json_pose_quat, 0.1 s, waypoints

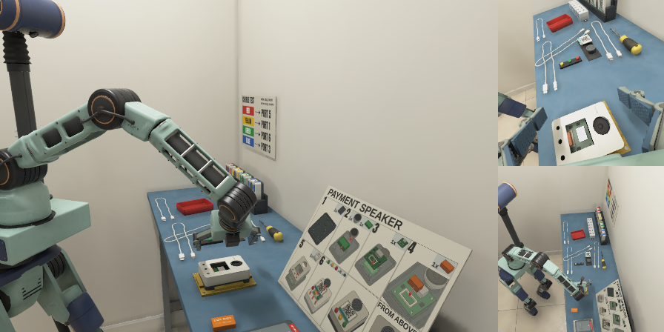R 543 189 911, -37 63 -69, 86 51 1, 137. Base. Camera 898 -672 1348, -30 93 -22, 95 31 0
{"arm": {"position": [0.543, 0.189, 0.911], "rotation": [0.343, -0.451, -0.800, -0.199], "gripper": 0.137}, "base": [0.000, 0.000, 0.000]}

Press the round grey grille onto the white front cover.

{"arm": {"position": [0.524, 0.260, 0.918], "rotation": [0.327, -0.502, -0.771, -0.218], "gripper": 0.105}}
